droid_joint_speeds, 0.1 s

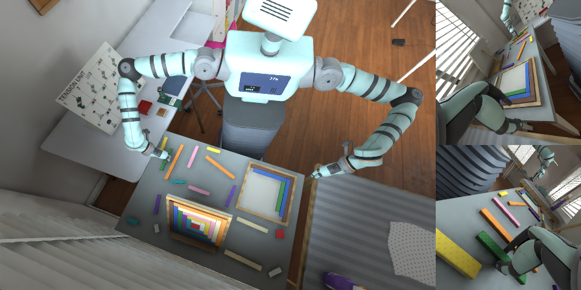R joints 23 91 -48 96 149 -58 -78, 363 -416 13, 0 0 -100, 21 98 0, 9, tips 13 23 104, 13 53 106, 5 36 62. L joints 26 87 -26 121 118 -60 -16, 397 278 132, 1 0 -100, -42 91 0, 19, tips 12 -17 105, 13 -61 106, 5 -37 62. Torso joints 243. Base. Camera 667 -115 940, -40 -5 -91, -12 99 0

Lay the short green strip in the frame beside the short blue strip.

[0.00, 0.00, 0.00, 0.00, 0.00, 0.00, 0.00, 1.00, 0.000, 0.011, 0.000, 0.002, -0.023, 0.001, 0.000, 0.000, 0.000, 0.00, 0.00, 0.00, 0.00, 0.00, 0.00, 0.00, 0.76, 0.000, 0.000, 0.000, 0.000, 0.000, 0.000, 0.000, 0.000, 0.000, 0.000, 0.000, 0.000, 0.00]
